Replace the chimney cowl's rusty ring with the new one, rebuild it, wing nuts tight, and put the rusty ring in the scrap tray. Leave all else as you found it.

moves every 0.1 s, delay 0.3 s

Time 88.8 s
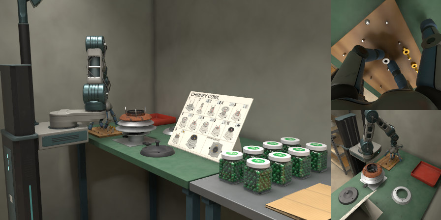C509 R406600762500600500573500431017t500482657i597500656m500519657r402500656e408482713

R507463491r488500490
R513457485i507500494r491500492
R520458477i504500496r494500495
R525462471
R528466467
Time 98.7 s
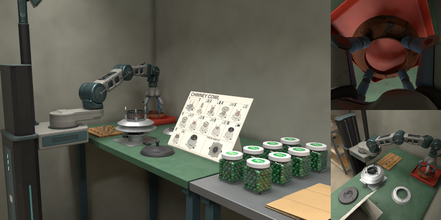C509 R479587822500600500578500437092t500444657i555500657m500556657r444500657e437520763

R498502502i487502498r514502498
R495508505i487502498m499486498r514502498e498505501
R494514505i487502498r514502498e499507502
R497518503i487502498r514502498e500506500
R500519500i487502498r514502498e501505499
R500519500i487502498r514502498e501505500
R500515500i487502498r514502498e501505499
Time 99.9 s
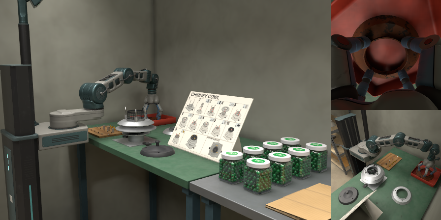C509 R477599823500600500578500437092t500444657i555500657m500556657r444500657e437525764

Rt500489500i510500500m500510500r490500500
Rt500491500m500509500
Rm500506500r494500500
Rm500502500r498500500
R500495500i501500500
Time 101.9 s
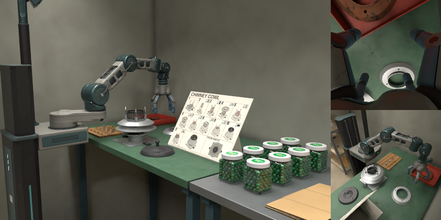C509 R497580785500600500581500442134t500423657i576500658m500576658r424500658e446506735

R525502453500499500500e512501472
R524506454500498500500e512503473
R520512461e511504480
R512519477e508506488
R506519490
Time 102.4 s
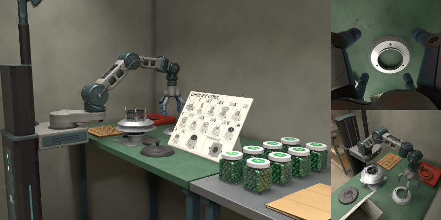C509 R511580759500600500583500444135t500423657i577500658m500577658r424500658e451504719

R502510496
hold
hold
hold
hold
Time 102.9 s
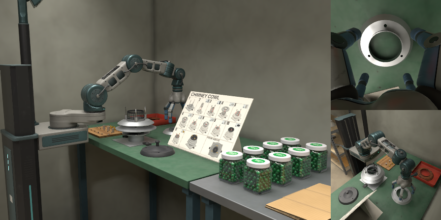C509 R517587747500600500584500445135t500423657i577500658m500577658r424500658e455506713

R499511501t500505500i496500500m500496500r504500500
R499522502i490500500m500490500r510500500
R500525501t500505500i490500500m500490500
R500521500t500506500i496500500m500496500r504500500
R499516500t500506500i497500500m500497500r502500500
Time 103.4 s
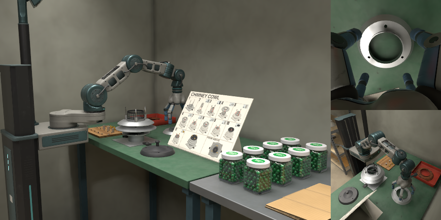C509 R517591748500600500584500445130t500426657i575500658m500575658r425500658e455507713

R500512500t500507500i491500500m500491500r509500500
R500508500t500502500i498500500m500498500r501500500
R500504500
hold
Rt500499500
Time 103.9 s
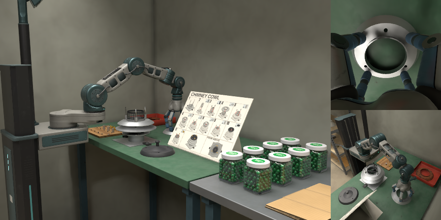C509 R517600748500600500584500445110t500435657i564500658m500564658r436500658e457510714

Rr497500500
Rr496500500
Rt500505500i496500500m500496500r503500500
Rr504500500
R500500499500500500500t500510500i490500500m500490500r510500500
Rt500512500i489500500m500488500r512500500
Rt500512500i488500500m500488500r512500500
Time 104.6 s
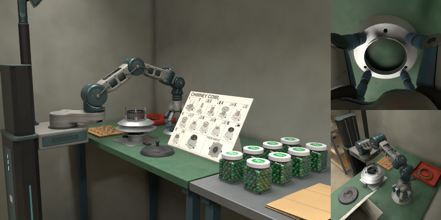C509 R517600748500600500584500445109t500436657i565500658m500565658r435500658e458510715

Rt500499500i488500500m500501500r501500500
Rt500502499i497500499m500495499r504500499
Rt500506499i492500499m500490499r510500499
Rt500510499i489500498m500485498r515500498
R500500500i488500498
R500499500
R500497500
R500493500
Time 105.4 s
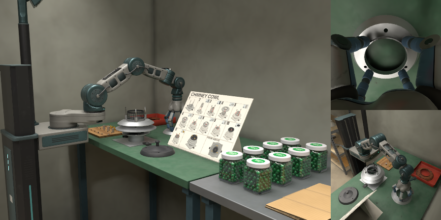C509 R517600748500600500584500445094t500444657i556500657m500557658r443500657e457510715

R500482500
R499471500
R497458498500496500500
R494450494500492500500
R488449486500488500500
R481453478499485500500e479477477
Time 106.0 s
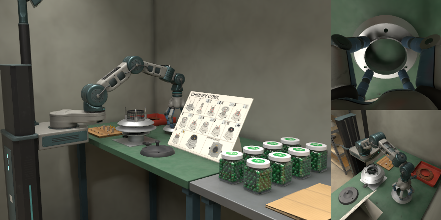C509 R517593748500600500584500445094t500444657i556500657m500557657r443500657e456507714

R475457473499483501500
R472461470500482501500
R470464468500481501500
R469467466500480501500
R467471464500480501500
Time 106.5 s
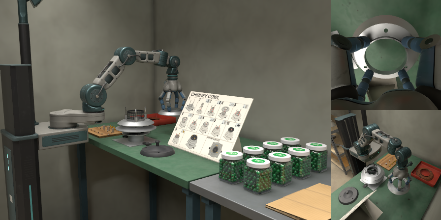C509 R509568739501600500594499466094t500444657i556500657m500557657r443500657e446495704

R465477462499480501500
R464484461499481501500
R463490460500482501500
R460496460500483501500
R458499462499484501500
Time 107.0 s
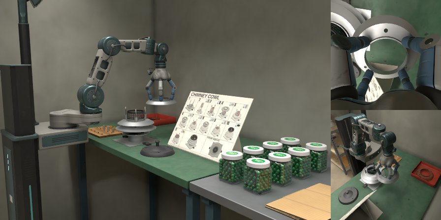C509 R492552721501600500600499502094t500444657i556500657m500557657r443500657e428484687

R454501469499487501500
R454505477500490501500
R466513486500494501500m499487498
R482520494m499487498
R494515499m499487499
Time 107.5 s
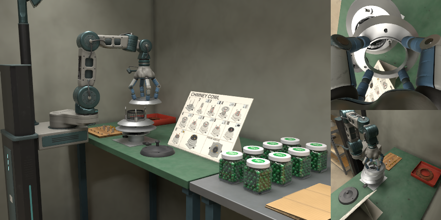C509 R470550701501600500595499531094t500444657i556500657m500557657r443500657e405479669

R498505500m499487499
Rm498487499
Rm498487498
R500500500m498487498
R500502500m498487498
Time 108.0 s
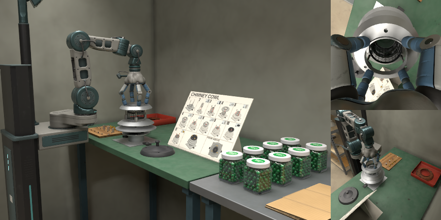C509 R460556698500600500593500536094t500444657i556500657m500557657r443500657e397479664

R500505500m498487499
R500506500m498487499
R500506500m498487499
R500506500m498487499
R500505501m498486498
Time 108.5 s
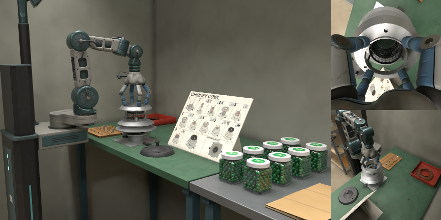C509 R460557697500600500593500536094t500444657i556500657m500557657r443500657e397479664

R500504501m498486498
R500503500m498487498
Rm498487499
Rm498487499
Rm498487499
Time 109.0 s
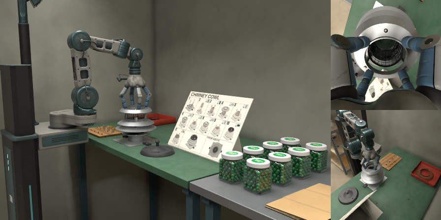C509 R460560698500600500593500536094t500444657i556500657m500557657r443500657e398479665

Rm498487498
R499501500m498487498
R499505500m498487498
R500509500m498487499
R501511500m498487499
R500512500m498487499e505500498
R500511500m498487498
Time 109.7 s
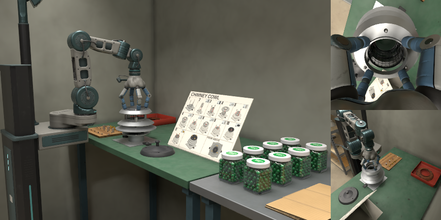C509 R460562698500600500593500536094t500444657i556500657m500557657r443500657e398479665

R500509500m498487498
R500507500m498487498
R500505500t500507499i492500499m498490499r511500499
Rt500502500i497500500m499497500r504500500
Rt500499500i501500500m500501500r499500500
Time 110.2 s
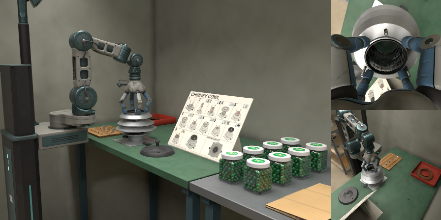C509 R460568697500600500593500536094t500444657i556500657m500557657r443500657e400479665

Rt500497500i503500500m500503500r497500500
Rt500495500i505500500m500505500r495500500
Rt500490500i510500500m500510500r490500500
Rt500493500i508500500m500507500r493500500
Ri505500500r496500500
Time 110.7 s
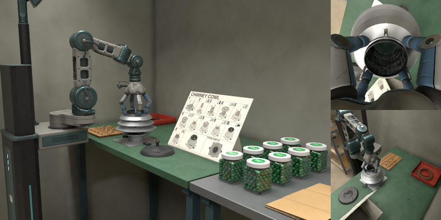C509 R460569697500600500593500536099t500441657i558500657m500559657r440500657e401479665

hold
R500493500
R500482500
R499468502500499500500t500513500i488500500m500488500r512500500
R497457504500498500500
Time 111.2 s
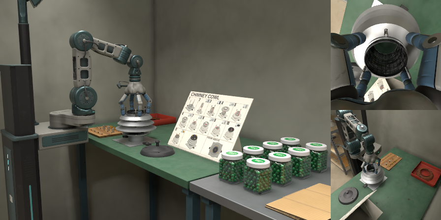C509 R460569697500600500593500536114t500434657i566500657m500566657r433500657e401479665

R489461513500497500500t500512500i488500500m500488500r512500500
R477477528500495500500t500512500i488500500m500488500r512500500
R468492539499493501500t500512500i488500500m500488500r512500500
R464499542499492501500t500512500i488500500m500488500r512500500
R464505542500492501500t500512500i488500500m500488500r512500500
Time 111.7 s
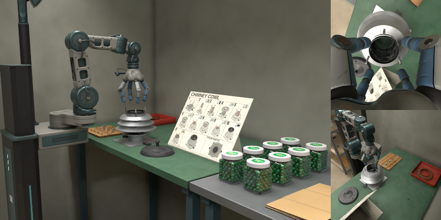C509 R457551701501600501592499539088t500448657i554500658m500554658r445500658e396479663

R465510542500491501500t500512500i487500500m500487500r513500500
R466515542500490501500t500512500i487500500m500487500r513500500
R466519541501490501500t500505500i489500500m500489500r511500500
R467523539501490501500t500504500i494500500m500494500r506500500
R467525538501490501500i497500499m500497499r503500499
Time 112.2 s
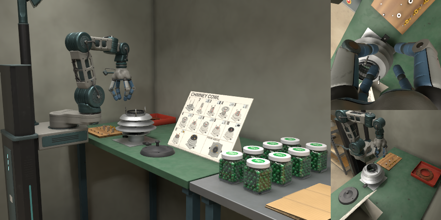C509 R439553724501600499585500553049t500468657i536500658m500536658r464500658e398481664

R468526538501490500500t500508497i491500496m500491496r509500496
R468526538501490500500t500501500i499500500m500499500r502500500
R468528537501491501500
R469531536501492501500
R473536531500492501500
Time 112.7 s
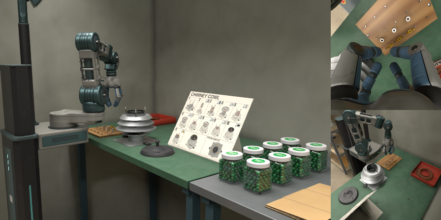C509 R421566744501600500574500567028t500476656i524500656m500524656r476500656e406480675

R479542525501493500500
R485542518501495500500
R492536509e500506529
R497524503e500506515
R500511499
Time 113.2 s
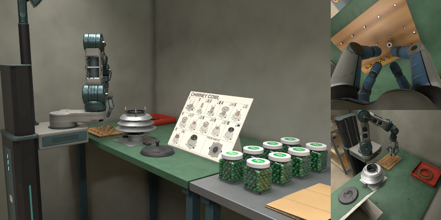C509 R408584760501600499564500577033t500474657i526500657m500527657r474500658e409479698

hold
hold
hold
R499505500t500501499i498500499m500498499r503500499
R499510500500499500500t500505498i493500497m500493497r507500497
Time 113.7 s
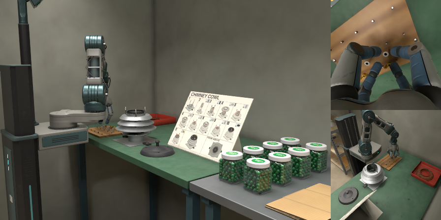C509 R406593762500600500563500578033t500474657i526500657m500527657r474500658e408481707

R499512499t500501500i499500500m500499500r501500500
R500511499t500502500i496500499m500496499r504500499
R500508500t500503499i494500498m500494498r506500498
R500505500t500503501i498500501m500498501r502500501
Rt500502501i499500502m500499502r501500502
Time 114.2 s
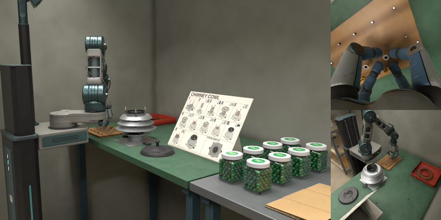C509 R406597762500600500562500578028t500476657i523500656m500523656r478500656e408482709

R500501500t500502501i499500502m500499502r501500502
Rt500504501i497500501m500497501r503500501
Rt500505500i495500500m500495500r505500500
Rt500505500i495500500m500495500r505500500
Rt500506500i495500500m500495500r505500500
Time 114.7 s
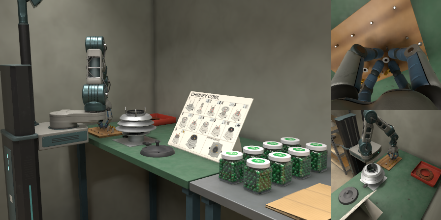C509 R406599762500600500562500578020t500480657i520500657m500520657r481500657e408482711

Rt500505500i497500500m500495500r503500500
Rt500502499i496500498m500496498r504500498
R500499500t500505496i491500495m500491495r509500495
R500497500i490500494m500490494r510500494
R500493500i491500495
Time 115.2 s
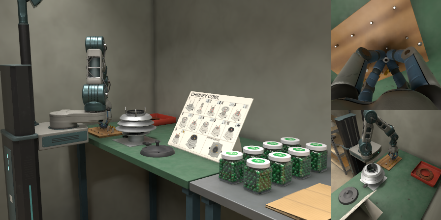C509 R406599762500600500562500578010t500486659i515500658m500515659r485500659e408482711

R501483499
R502472496
R506461488
R511455479
R516458469
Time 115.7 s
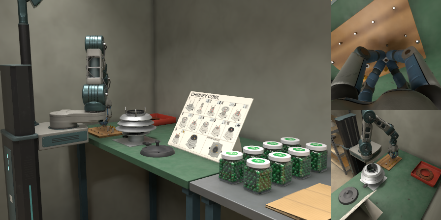C509 R406593761500600500562500578009t500486657i514500657m500514657r486500657e408482708

R520464462
R522468457
R523470455
R523472455
R524473455
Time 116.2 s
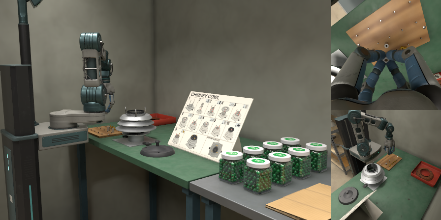C509 R413574749500600501562499578009t500486657i514500657m500514657r486500657e408480683

R524473455
R524473455e475503471
R524476453e474500478
R525481452
R526488450
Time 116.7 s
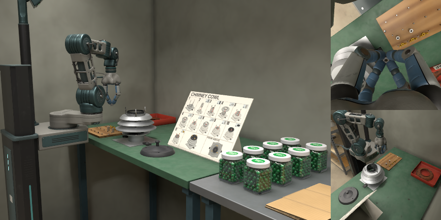C509 R426557723500600501562499578009t500486657i514500657m500514657r486500657e399483658

R527493450
R530497451
R535499455
R543502465
R549503476
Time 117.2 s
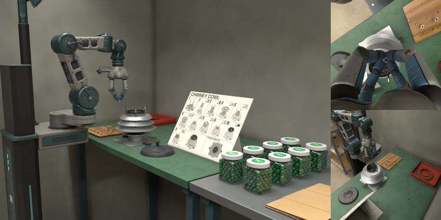C509 R440549697500600501562499578009t500486657i514500657m500514657r486500657e384483651

R540510487
R524518494
R510518498
R504513499
R501508500
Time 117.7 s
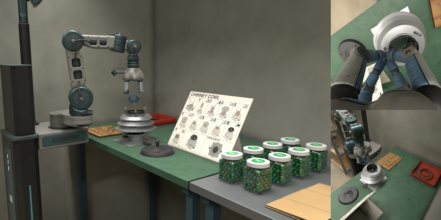C509 R460552683499600500562500578009t500486657i514500657m500514657r486500657e392479660

R500505500
R500504500
R500504500
hold
R500501500
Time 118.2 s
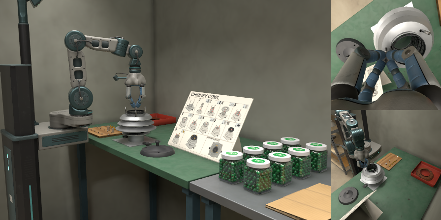C509 R462557682500600500562500578009t500486657i514500657m500514657r486500657e394479660

hold
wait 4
R499500501
hold
hold
hold
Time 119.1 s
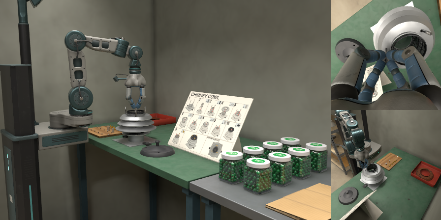C509 R462558682500600500562500578009t500486657i514500657m500514657r486500657e395479661

R500503500
R500506500
R501508500
R501508500
R500508500
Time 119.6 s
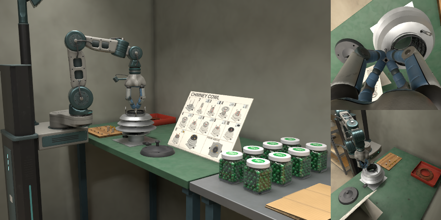C509 R462559683500600500562500578009t500486657i514500657m500514657r486500657e394479661

R500507500
R500505500
R500504500t500504498i494500497m500493496r506500497
R500501500t500501499i498500499m500498499r502500499
Rt500499500i501500500m500501500r499500500
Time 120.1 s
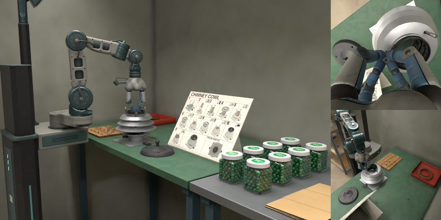C509 R462563683500600500562500578009t500486657i514500657m500514657r486500657e396479661

Rt500497500i503500500m500503500r497500500
Rt500496500i504500500m500504500r496500500
hold
Rr497500500
R500498500t500499500
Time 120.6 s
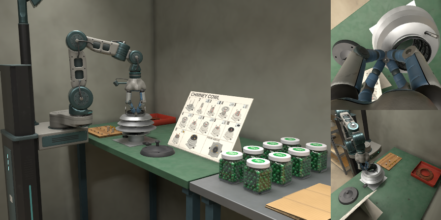C509 R462564683500600500562500578014t500484657i517500657m500517657r484500657e396479661

R500488500t500499500i501500500m500501500
R499478501t500494500i506500500m500506500r494500500
R493470509500499500500t500493500i507500500m500507500r493500500
R487469519500498501500
R478480531500496501500
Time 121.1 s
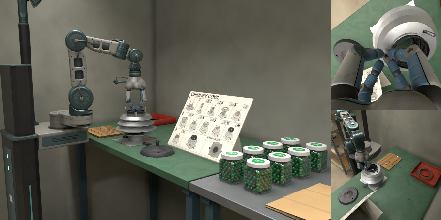C509 R462560683500600500562500578020t500480657i520500658m500520658r480500657e395479661

R472494539500494501500e495502493
R470500543500493500500
R469501543500492500500
R469503545500491501500
R469506544501490501500
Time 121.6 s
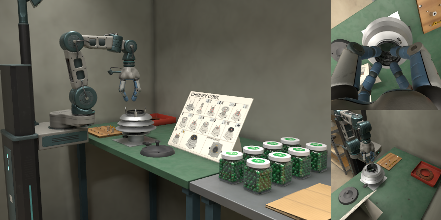C509 R452550697500600500557500582033t500474657i526500658m500526658r474500657e391480659

R470512542501490501500
R471518541500490501500
R472524540500490501500
R473528538501490501500
R474530536501490501500
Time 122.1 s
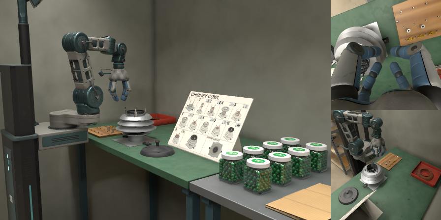C509 R436554720501600500542500591033t500474657i526500658m500526658r474500657e396481659

R475532536501490501500
R476535535501491501500
R478538531501492500500
R482542524501493500500
R487544518501494500500
